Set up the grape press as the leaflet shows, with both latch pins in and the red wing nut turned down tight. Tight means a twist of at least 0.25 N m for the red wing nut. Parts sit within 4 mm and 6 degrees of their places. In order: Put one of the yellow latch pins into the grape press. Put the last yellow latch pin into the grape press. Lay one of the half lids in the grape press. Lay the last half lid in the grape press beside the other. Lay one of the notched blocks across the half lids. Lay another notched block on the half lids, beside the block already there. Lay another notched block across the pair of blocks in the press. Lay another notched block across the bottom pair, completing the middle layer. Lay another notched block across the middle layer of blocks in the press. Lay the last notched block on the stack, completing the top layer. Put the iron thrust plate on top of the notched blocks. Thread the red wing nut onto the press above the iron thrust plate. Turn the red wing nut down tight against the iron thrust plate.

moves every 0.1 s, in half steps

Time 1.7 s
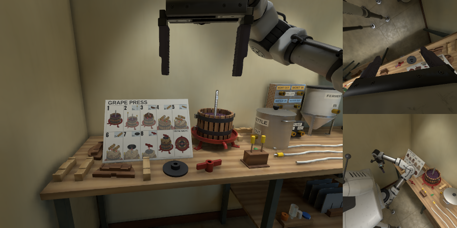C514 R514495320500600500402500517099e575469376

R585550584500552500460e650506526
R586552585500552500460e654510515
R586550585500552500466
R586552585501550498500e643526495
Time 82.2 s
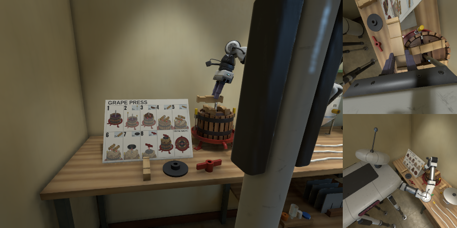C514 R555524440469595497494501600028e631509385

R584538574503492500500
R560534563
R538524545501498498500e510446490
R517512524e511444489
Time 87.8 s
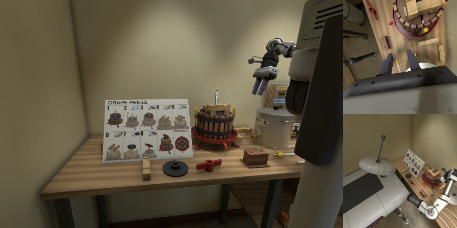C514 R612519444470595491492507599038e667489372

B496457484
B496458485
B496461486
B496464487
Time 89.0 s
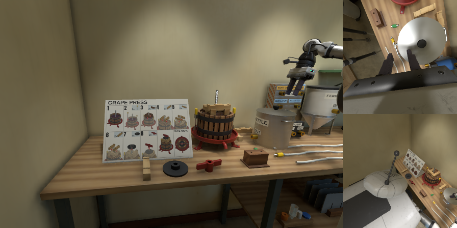C514 R652519445470595493500507600038e703489369

hold
hold
hold
R486500512501490498511
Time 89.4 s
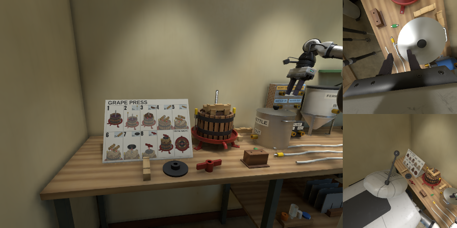C514 R653519445470595493500507600038e703489369

R468500530502480497500
R445502554504464493500e459462573
R431506571505450491500e442460594
R419510582508442491500e428476611
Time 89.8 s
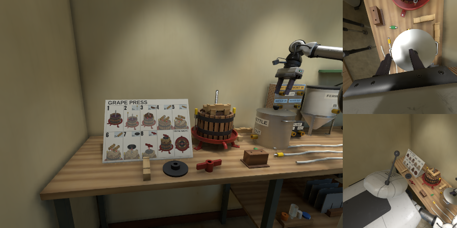C514 R643520454475596489477506597049e696484382

R413522588508438491500
R415534589510438492500
R419548587511436493500
R427568580513436494500
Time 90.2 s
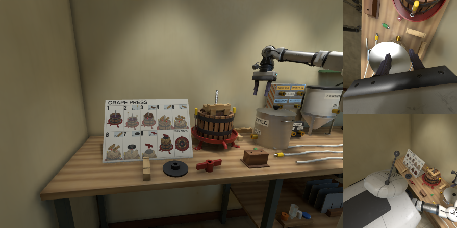C514 R627526472487598486439503579049e679486403

R436584574515434495500
R446602564515434497500
R455610552514436499500
R463620543514436499500
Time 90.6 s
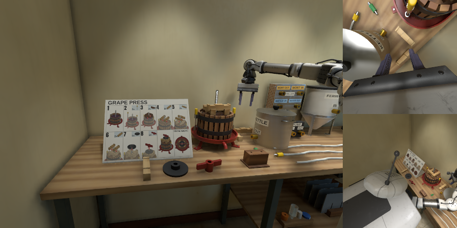C514 R615545485494599490410499544049e667495415

R468622539513438501500
R472620532512440503500
R477612528512446503500
R481586521510458503500
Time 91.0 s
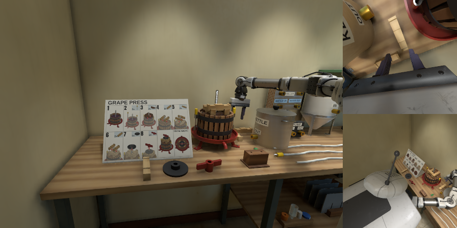C514 R609568491496600497400496503049e661507418

R487558513508472502500
R494528506503486502500
hold
R499500502
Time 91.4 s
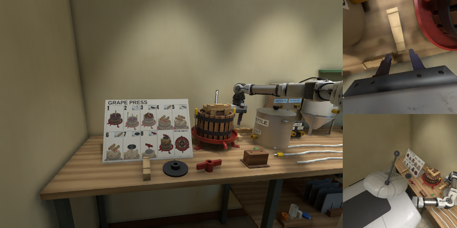C514 R607576493495600499401495490049e660511419

hold
R500500500
Re500486500
Re498466503
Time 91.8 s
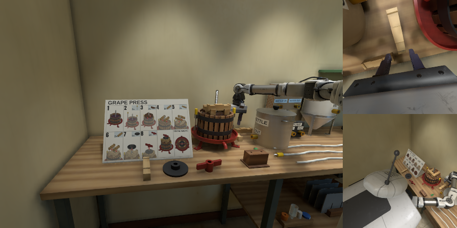C514 R607576493495600499401495490049e660510419

hold
R500502500e495446501
Re485428505
hold
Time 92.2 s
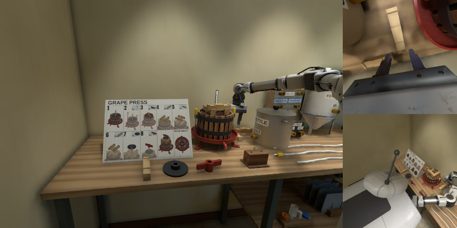C514 R607576494495600499401495490049e658499420

Re496482500
hold
hold
hold
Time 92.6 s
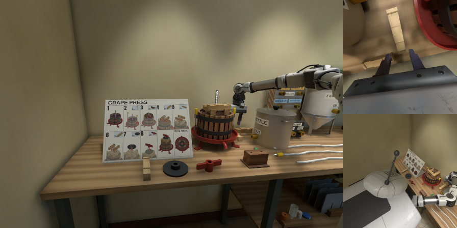C514 R607576493495600499401495490049e658497420

hold
R496518500
R494536499
R494550499501498498500
R496552500
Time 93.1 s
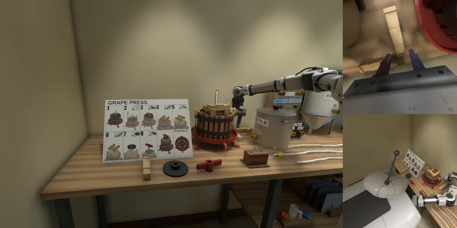C514 R606582493495600499401495490049e657500421

R497548501
R497540501
R498524499
R498508499502500501500
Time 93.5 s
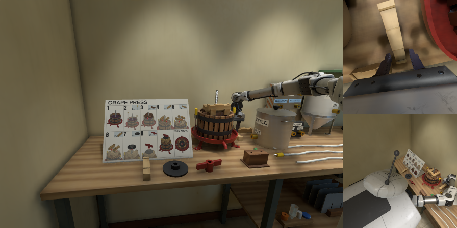C514 R606590493495600499401495490049e655504421

R500500500
hold
hold
R500500500500500500460
R500500500500500500460
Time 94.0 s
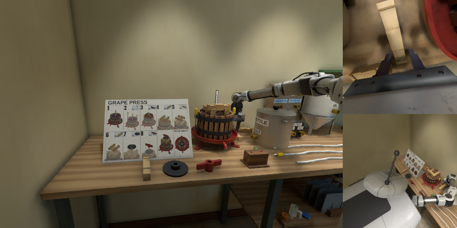C514 R606590493495600500401495490049e656504421

R500500500500500500460
hold
R500500500500500500460
hold
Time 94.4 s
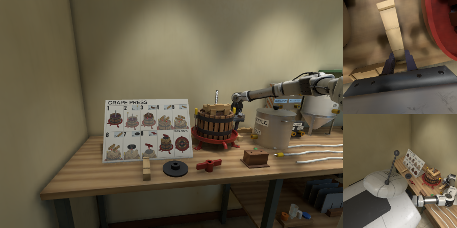C514 R606590493495600500401495490027e656504421

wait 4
R501480498
R501456498
R506422501
R512398503
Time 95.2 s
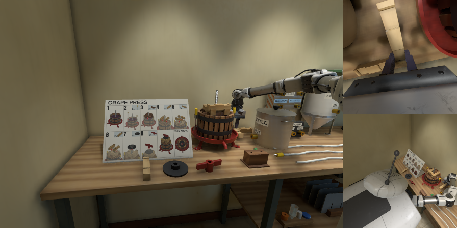C514 R606585493495600500401495490027e657500420

R519380504
R521374503
R523372504
R521372503498502499500
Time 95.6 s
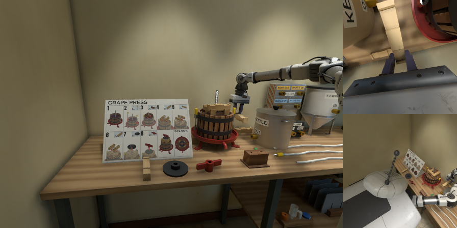C514 R610561494495600501401495490027e660488417

R515370502498508499500e492434486
R505370499498518499500e485432486
R485376494498542499500e478442490
R462388489498566499500e473456495
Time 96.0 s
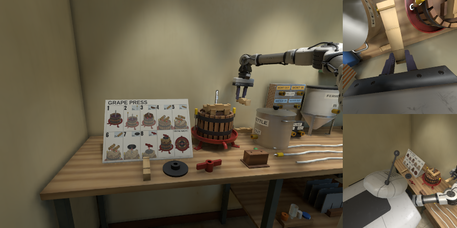C514 R611531494495600500400495504027e658475415

R445412484499582497500e468468502
R438430482499586497500e466478506
R433448479498588499500e465478505
R432456478498590499500e462488510
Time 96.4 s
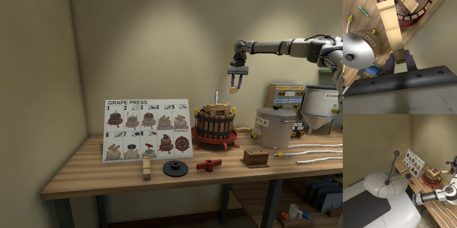C514 R600516490498600502419497558027e651469415

R427470473497590498500e462490510
R426488468496590500500e464492509
R426516461497582501500e478506510
R430544454497568501500e491518511
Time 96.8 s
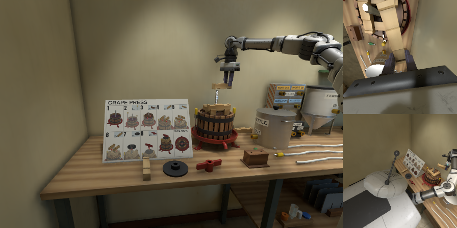C514 R585513484500600501467499594027e644468417

R442572452497546501500e503526511
R458588457500526500500
R474578466500510500500
R485554477
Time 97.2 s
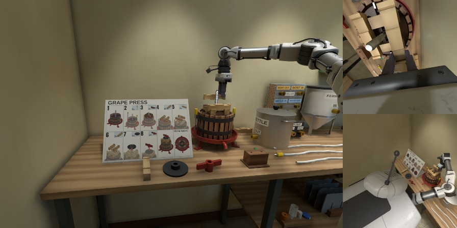C514 R575529476500600500488500599027e646473419

R493526489
hold
R500500500
hold
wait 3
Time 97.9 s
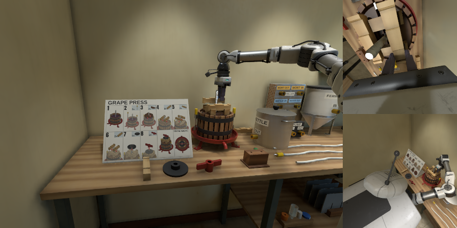C514 R574532474500600500488500599027e646474419

R501502503503502499500
R502506504
R501510503
R502514501501500498500
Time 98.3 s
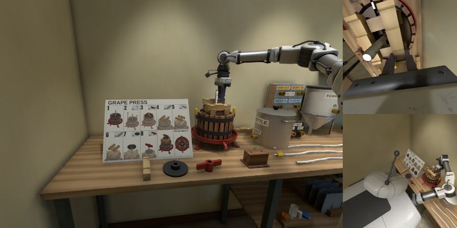C514 R575533475500600501489499599027e646475419

R500516500
R500518500
R500518500
R500516500
